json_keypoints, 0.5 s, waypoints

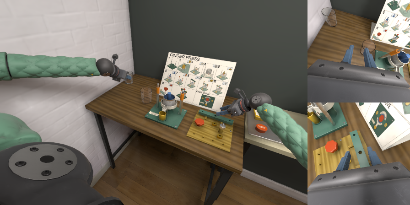R 891 191 75, 2 73 -68, 100 -1 2, 51. L 642 731 221, 78 18 -60, 23 -97 0, 31. Base. Head 41 35. Camera 128 64 612, 62 53 -58, 65 -76 0
{"right": {"points": [888.8, 103.2, 156.8, 855.4, 191.4, 74.5, 926.8, 190.8, 75.8]}, "left": {"points": [548.0, 709.1, 292.7, 647.5, 706.2, 220.9, 635.8, 756.2, 221.0]}, "base": [0.0, 0.0, 0.000], "head": [0.711, 0.611]}

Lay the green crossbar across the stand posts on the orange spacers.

{"right": {"points": [903.0, 116.9, 120.8, 856.6, 197.6, 37.1, 927.4, 207.4, 37.9]}, "left": {"points": [547.7, 708.9, 293.1, 647.2, 706.0, 221.3, 635.4, 756.1, 221.4]}}
